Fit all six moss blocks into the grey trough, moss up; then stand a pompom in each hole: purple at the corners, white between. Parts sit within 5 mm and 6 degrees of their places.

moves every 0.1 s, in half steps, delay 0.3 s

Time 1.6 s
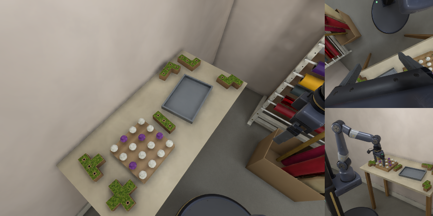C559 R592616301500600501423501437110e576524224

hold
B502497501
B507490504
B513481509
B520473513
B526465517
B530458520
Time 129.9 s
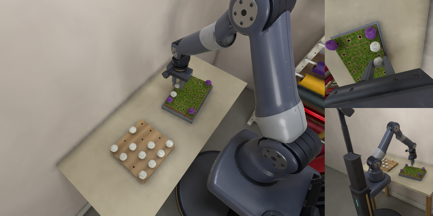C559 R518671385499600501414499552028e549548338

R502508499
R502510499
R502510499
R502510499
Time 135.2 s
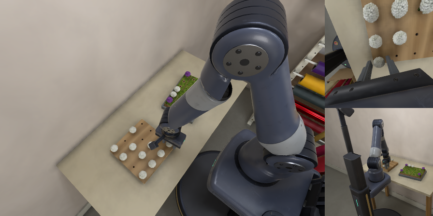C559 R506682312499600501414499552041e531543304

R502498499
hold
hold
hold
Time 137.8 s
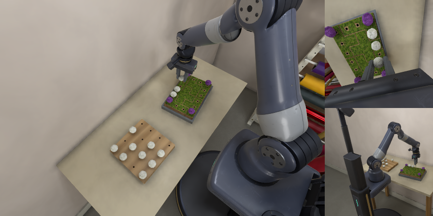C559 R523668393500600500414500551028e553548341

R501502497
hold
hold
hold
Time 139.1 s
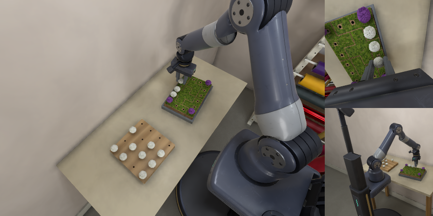C559 R523674394500600501414499551028e551552344

R502510499
R499508498
R499508498
R502510499
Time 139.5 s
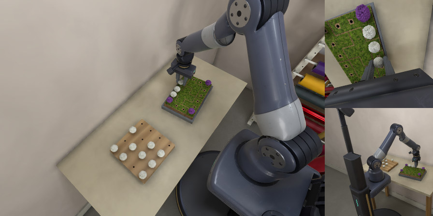C559 R523676394500600501414499551028e551553345

R502510499
R502506499500500500510
R502502499500500500509
hold
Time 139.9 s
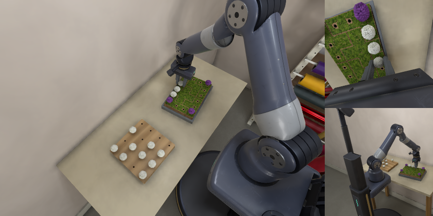C559 R523678394500600501414499551028e550554346

hold
hold
hold
R499482498
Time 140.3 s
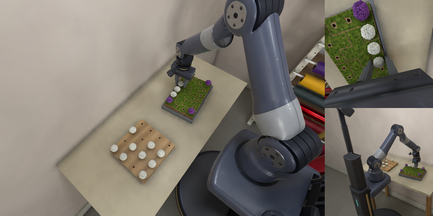C559 R523679394500600501414499551037e550555347

R499466498
R501458497
R499458492502500499504
R489468472
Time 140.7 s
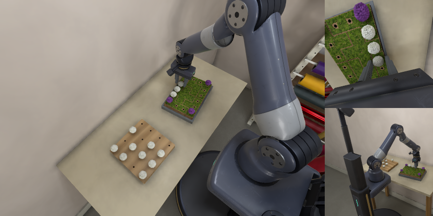C559 R523676394500600501414499551037e550554346

R478480446
R465490417
R457494397
R452496383
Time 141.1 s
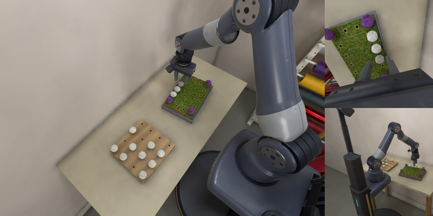C559 R521669389500600501414499551041e552549341

R451498380
R451500380
R450500378
R448498379
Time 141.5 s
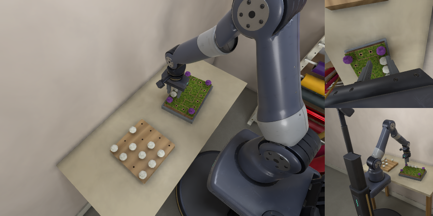C559 R511668367500600502414499551041e547543329

R448500379
R449500380
R451502382
R456508395
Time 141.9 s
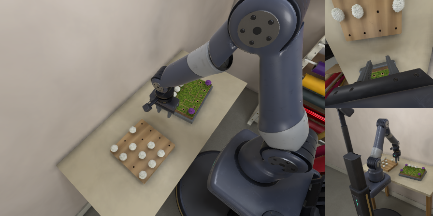C559 R499668340500600502414499551041e541540315

R464518415
R476526447497502503500
R488530473
R496522491498500501500
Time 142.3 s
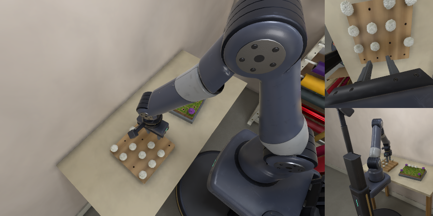C559 R489669316500600502414499551041e535540303

R499510498
R501502502
R503502501
hold
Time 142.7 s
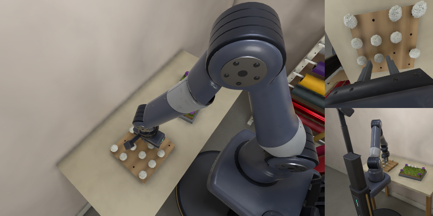C559 R486675310499600501414499552041e529543300

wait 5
R503498501
hold
hold
R501500502
hold
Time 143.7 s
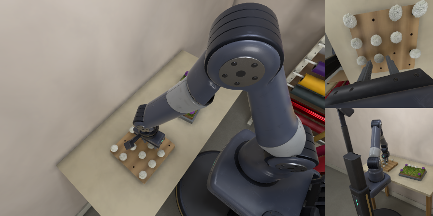C559 R486675311499600501414499552041e529544300

R503510501
R503520501
R503526501
R501526502
R502520499
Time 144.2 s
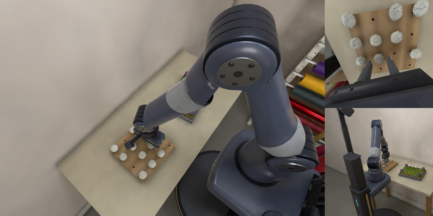C559 R486677311499600501414499552041e528544300

R502508499
hold
R501500502500500500478
hold
